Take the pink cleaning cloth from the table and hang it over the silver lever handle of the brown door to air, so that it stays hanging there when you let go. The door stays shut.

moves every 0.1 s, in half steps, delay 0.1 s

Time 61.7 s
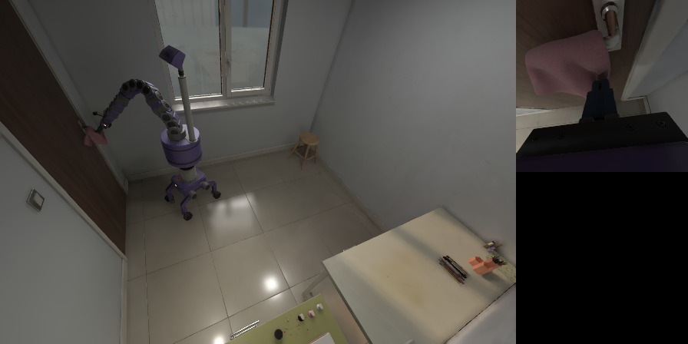C545 R186777613434569471460500592002e267692649

hold
hold
hold
hold
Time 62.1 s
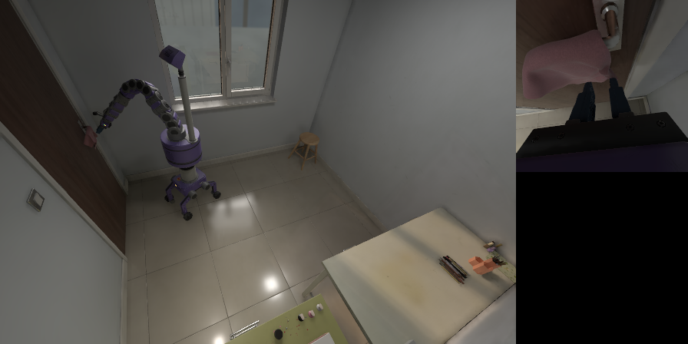C545 R186777613434569471460500592028e267691648

hold
R506496501500500500508
R510492502
R514486504500500500530
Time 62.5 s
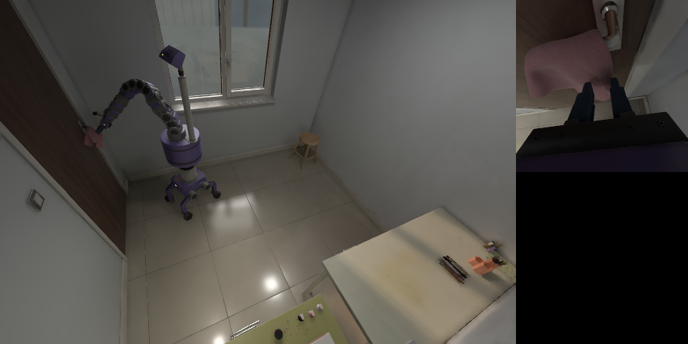C545 R186777613434569471460500592033e267691649

R523478508
R535470512500500500530
R544460515
R549452520500500500521
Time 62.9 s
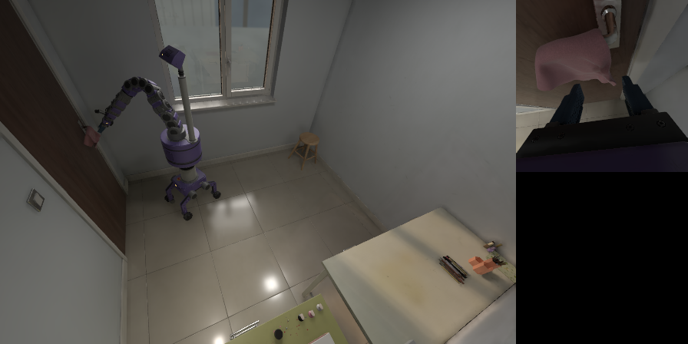C545 R193770615433569472461500592072e274685652

R557442523
R563440522500500498510
R559442524
R551450522500500498503
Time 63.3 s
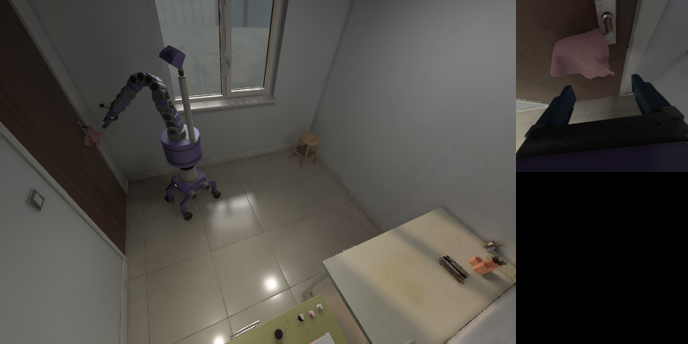C545 R203759620433569472461499592091e284677654

R536464516
R523476508
hold
R504496503
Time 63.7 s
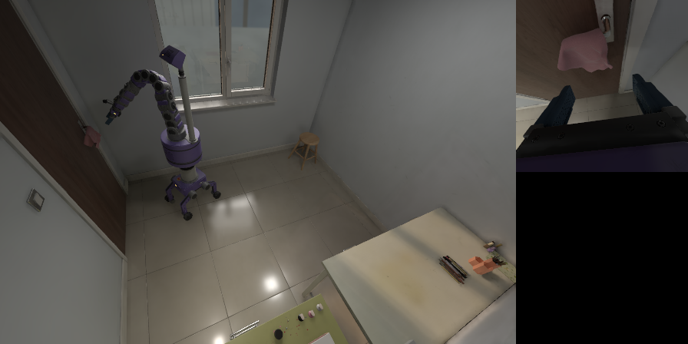C545 R210753623433569472461500592094e294668653

hold
hold
hold
hold
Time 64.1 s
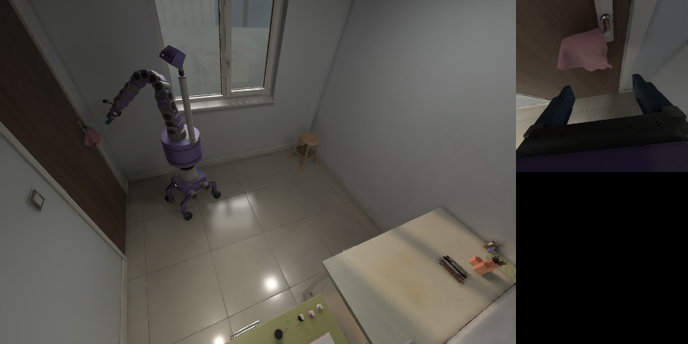C545 R210753623434569472461500592094e294668653

hold
hold
hold
hold
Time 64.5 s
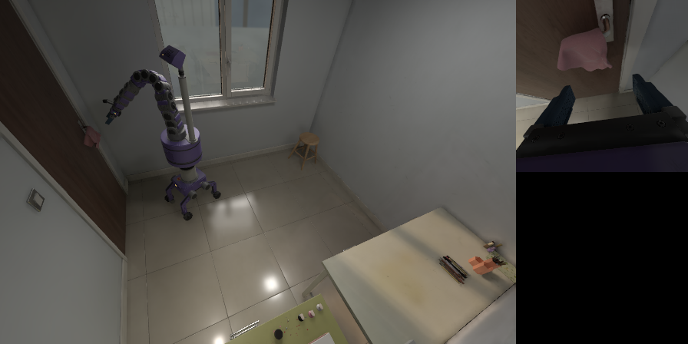C545 R210753623434569472461500592094e294668653

hold
hold
hold
hold
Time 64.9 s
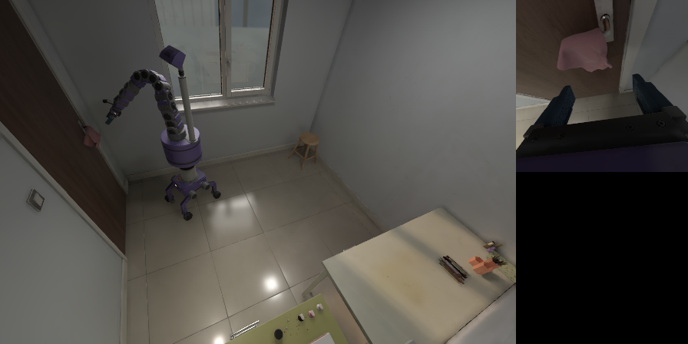C545 R210753623434569472461500592094e294668653

hold
hold
hold
hold
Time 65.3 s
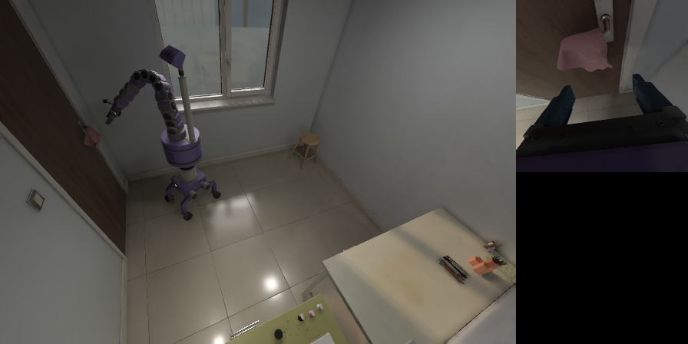C545 R210753623434569472461500592094e294668653

done
